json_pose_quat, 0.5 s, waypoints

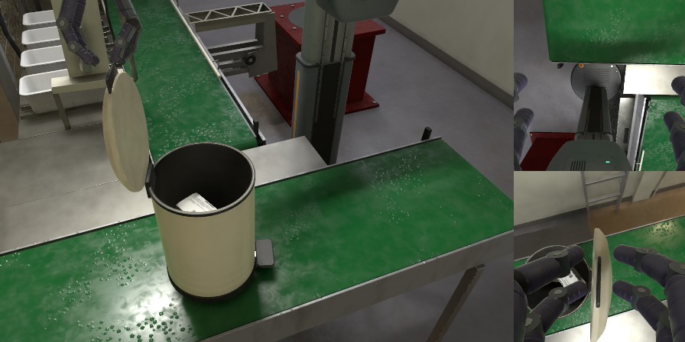R 556 -864 1503, 52 -15 -84, -25 -97 1, 30, tips 22 -25 176, 22 25 176, -22 24 176, -22 -24 176. L 451 -24 1556, 0 0 -100, 0 -100 0, 151, tips 22 88 176, 22 -88 176, -22 -88 176, -22 88 176. Camera 1318 -864 1864, -69 27 -67, 36 93 0
{"right": {"position": [0.556, -0.864, 1.503], "rotation": [0.042, 0.953, -0.120, 0.276], "gripper": 0.030, "thumb": [0.022, -0.025, 0.176], "index": [0.022, 0.025, 0.176], "middle": [-0.022, 0.024, 0.176], "ring": [-0.022, -0.024, 0.176]}, "left": {"position": [0.451, -0.024, 1.556], "rotation": [0.000, 1.000, 0.000, 0.000], "gripper": 0.151, "thumb": [0.022, 0.088, 0.176], "index": [0.022, -0.088, 0.176], "middle": [-0.022, -0.088, 0.176], "ring": [-0.022, 0.088, 0.176]}}

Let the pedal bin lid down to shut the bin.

{"right": {"position": [0.556, -0.862, 1.473], "rotation": [0.040, 0.953, -0.121, 0.274]}, "left": {"position": [0.452, -0.023, 1.556]}}
